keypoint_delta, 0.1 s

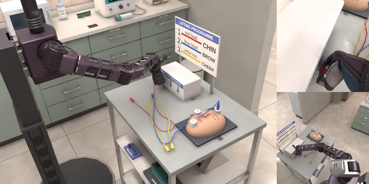R 66 901 1379, 4 73 68, 31 64 -70, 2, tips 15 27 90, 16 46 91, 6 38 52, -8 36 47, -18 35 43. Base. Camera 938, -4 57 82, 100 8 0

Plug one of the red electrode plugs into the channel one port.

R502499502502504495499498501t504517491i504483488m500500500r500500500l501499501 B500500500
